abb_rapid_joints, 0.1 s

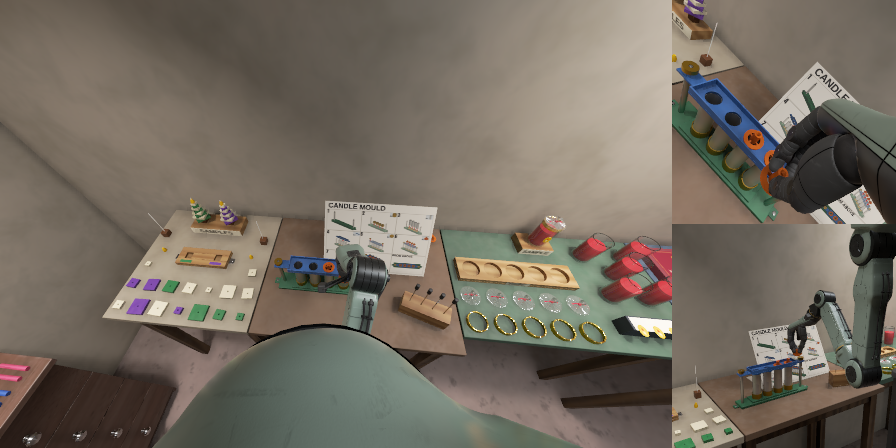R joints 26 -5 139 14 -99 -18, 447 -103 232, -1 0 -100, 100 -2 -1, 4, tips 20 45 148, 31 68 150, 8 68 149, -14 52 68. Torso joints 748. Base. Camera 105 -13 923, 62 -11 -78, -17 -99 0
MoveAbsJ [25.8,-5.4,139.1,14.3,-99.3,-17.8], vmax, fine, tool0;
g_MoveTo 4.0;
Set_thumb [19.8,44.6,148.2];
Set_index [31.0,67.6,149.9];
Set_middle [8.4,67.8,149.4];
Set_ring [-14.1,52.1,67.7];
Set_torso [748.4];
Set_base [0.0,0.0,0.0];

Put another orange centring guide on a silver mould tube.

MoveAbsJ [16.0,-3.5,136.7,7.3,-96.7,-8.8], vmax, fine, tool0;
g_MoveTo 0.0;
Set_thumb [20.5,54.0,145.3];
Set_index [30.0,63.7,148.5];
Set_middle [8.1,63.9,147.5];
Set_ring [-14.2,52.2,67.7];
Set_base [-0.1,0.0,0.0];
